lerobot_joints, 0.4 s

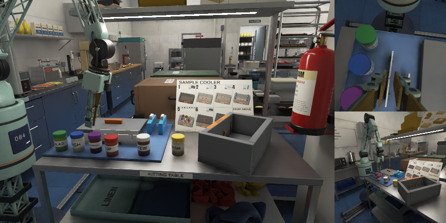R joints 0 34 130 1 32 0, 511 2 978, -28 1 -96, 1 100 0, 17. Torso joints 200. Base. Camera 988 -910 1302, -12 95 -28, 99 12 -2
{"j1.pos": 0.0, "j2.pos": 34.0, "j3.pos": 129.7, "j4.pos": 0.6, "j5.pos": 32.5, "j6.pos": 0.3, "grip.pos": 10, "t1.pos": 199.9, "forward.pos": 0.0, "left.pos": 0.0, "turn_left.pos": 0.0}

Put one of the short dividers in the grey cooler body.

{"j1.pos": -0.1, "j2.pos": 40.2, "j3.pos": 130.2, "j4.pos": 0.2, "j5.pos": 26.0, "j6.pos": 0.4, "grip.pos": 10, "t1.pos": 199.8, "forward.pos": -0.1, "left.pos": 0.1, "turn_left.pos": 0.0}
